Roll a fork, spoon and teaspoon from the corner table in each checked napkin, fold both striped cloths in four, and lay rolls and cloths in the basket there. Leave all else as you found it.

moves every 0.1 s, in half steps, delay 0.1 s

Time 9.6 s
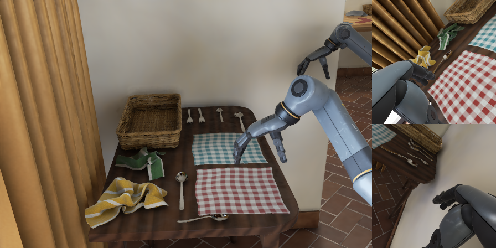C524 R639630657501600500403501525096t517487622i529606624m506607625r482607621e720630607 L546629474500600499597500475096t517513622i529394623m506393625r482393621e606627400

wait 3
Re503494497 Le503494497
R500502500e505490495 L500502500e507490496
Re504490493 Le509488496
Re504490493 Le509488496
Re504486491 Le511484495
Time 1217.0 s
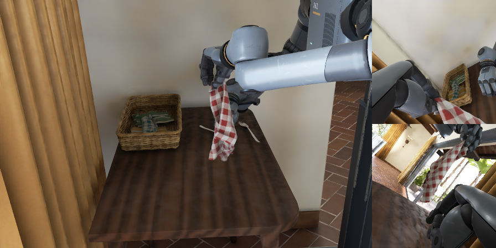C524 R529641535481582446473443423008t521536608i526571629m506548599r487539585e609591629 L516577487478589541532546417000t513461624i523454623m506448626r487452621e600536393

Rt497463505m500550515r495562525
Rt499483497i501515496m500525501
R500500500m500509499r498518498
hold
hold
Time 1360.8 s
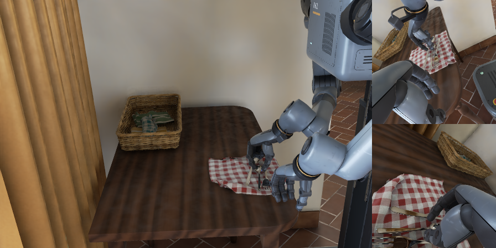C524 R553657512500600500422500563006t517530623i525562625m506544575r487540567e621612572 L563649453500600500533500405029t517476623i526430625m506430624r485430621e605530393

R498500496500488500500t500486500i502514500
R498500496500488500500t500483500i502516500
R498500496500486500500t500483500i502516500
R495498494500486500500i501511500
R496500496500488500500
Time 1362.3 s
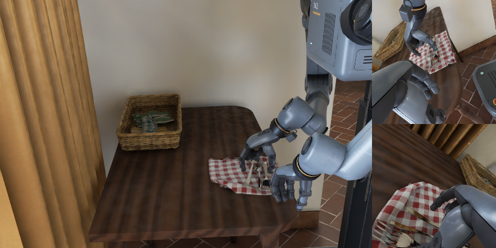C524 R550657509500600501405500532044t517505623i527587625m506544575r487540567e617613580 L563649453500600500533500405029t517476623i526430625m506430624r485430621e605530393

R498500496498488500500
hold
R500500500500498500500
hold
hold
R500506500
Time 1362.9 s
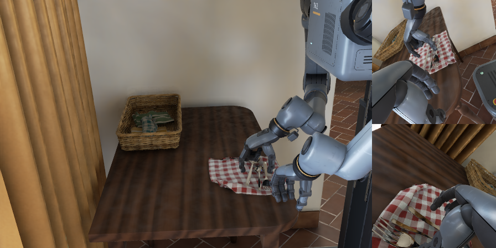C524 R550657508500600500403500526044t517505623i527587625m506544575r487540567e616613582 L563649453500600500533500405029t517476623i526430625m506430624r485430621e605530393

R500514500
R500516500
R500516500
R500516500
R500516502
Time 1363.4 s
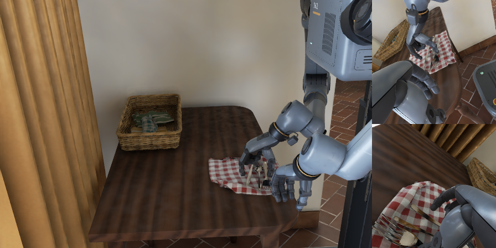C524 R550661508500600500403500526044t517505623i527587625m506544575r487540567e616613582 L563649453500600500533500405029t517476623i526430625m506430624r485430621e605530393

hold
R500504500
hold
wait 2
R502500502t500504500i500496500
R504500502t500510500i499491500
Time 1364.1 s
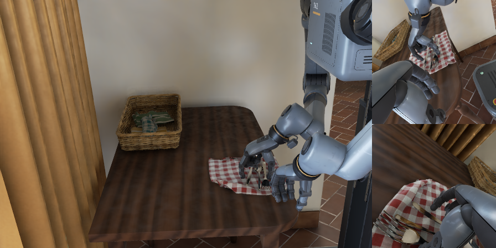C524 R550662508500600500403500526044t517505623i527587625m506544575r487540567e616613582 L563649453500600500533500405029t517476623i526430625m506430624r485430621e605530393

R506500501t500502500i500498500e496498504
R506500499t500505500i500496500m500500499r500500499
R506500499t500508500i499492500m500500497r500500497
R506500501t500511499i499490499
R506500501t500510499i499491499m500500497r500500497
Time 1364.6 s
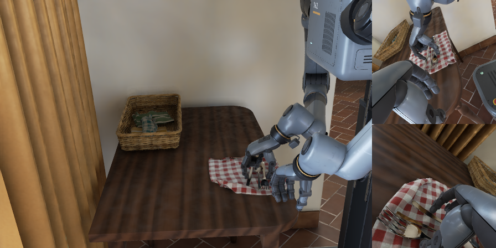C524 R551662508500600500403500526031t517514623i526578625m506544573r487540565e616613583 L563649453500600500533500405029t517476623i526430625m506430624r485430621e605530393

R506500499t500510499i499492499m500500497r500500497
R504500500t501508499i500493499m500500497r500500497
Rm500500497r500500497
Rt500492501i501507501m500500505r500500505
Rt500490502i501510502
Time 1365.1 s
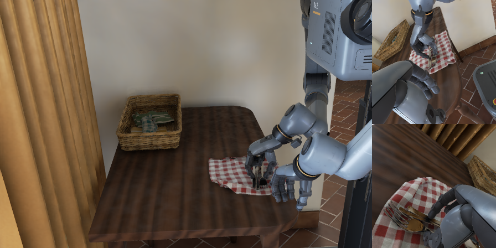C524 R552662508500600500403500526013t517526622i525567624m506544568r487540560e616612583 L563649453500600500533500405029t517476623i526430625m506430624r485430621e605530393

Rt500490502i501510502
Rt499497500i500503500m500500502r500500502
Rt500501500i500499500
Ri500498500
Rt500501500
R500496500
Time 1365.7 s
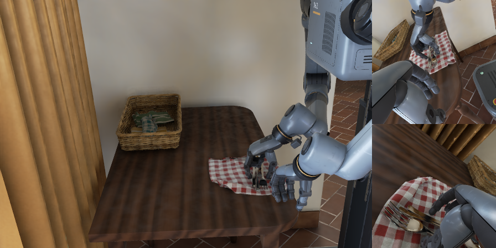C524 R552663508500600500403500526025t517518624i526575625m506544575r487540567e616613583 L563649453500600500533500405029t517476623i526430625m506430624r485430621e605530393

R500484500
R500476500
R500474500
R500474502500496500500
R503476510500486500500
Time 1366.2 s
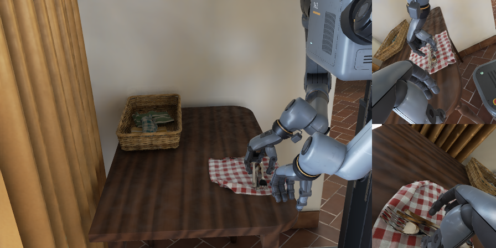C524 R552657509500600500403500525025t517518624i526575625m506544575r487540567e617612583 L563649453500600500533500405029t517476623i526430625m506430624r485430621e605530393

R505478522500476500500
R507480540500472500500
R508480553500470500500
R511482563500468500500e499470597
R512484569500468500500e498458603
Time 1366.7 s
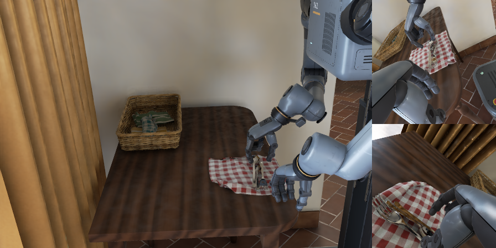C524 R554652518500600500400500502025t517518624i526575625m506544575r487540567e618610596 L563649453500600500533500405029t517476623i526430625m506430624r485430621e605530393

R510486569500470500500e501450599
R510490565500470500500e501442593
R511492559500468500500e496436585
R510496553502468500500e491434578
R508496549502470500500e488432570
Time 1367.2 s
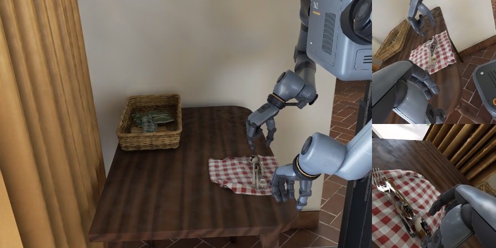C524 R557648537500600500405500469025t517518624i526575625m506544575r487540567e617592627 L563649453500600500533500405029t517476623i526430625m506430624r485430621e605530393

R508496549500470500500
R507498547500470500500
R509498547500470500500
R509498547500470500500
R507498545500468500500
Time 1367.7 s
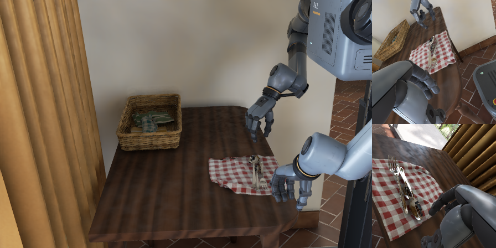C524 R560648549500600500417500445025t517518624i526575625m506544575r487540567e614575640 L563649453500600500533500405029t517476623i526430625m506430624r485430621e605530393

R507500545500468498500
R507500540500474498500
R505500522500486500500
hold
R500500500
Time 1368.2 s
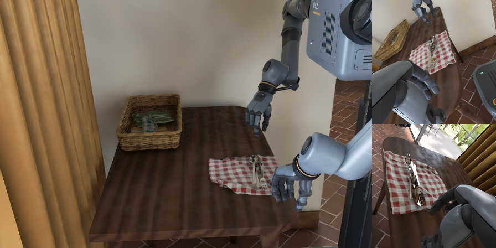C524 R561647558500600500431500428025t517518624i526575625m506544575r487540567e610556647 L563649453500600500533500405029t517476623i526430625m506430624r485430621e605530393

hold
hold
Rt500495501i501506501m500500506r500500502
Rt500486501i501515501m500504524r501497516
Rt500478500i502526499m500529543r499517543
Rt500477498i502524497m500552540r497549551
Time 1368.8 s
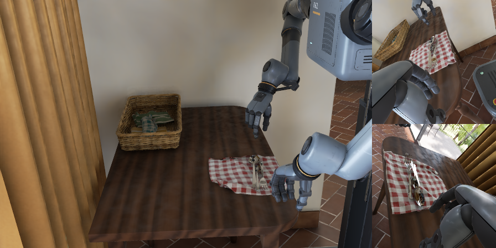C524 R561647558500600500430500428049t517505625i528591627m506550603r487539588e610556647 L563649453500600500533500405029t517476623i526430625m506430624r485430621e605530393

Rt500484497m500551522r495562534
Rt500491497r496547510
Rm500515500r498523499
Rm500509500r499510498
hold
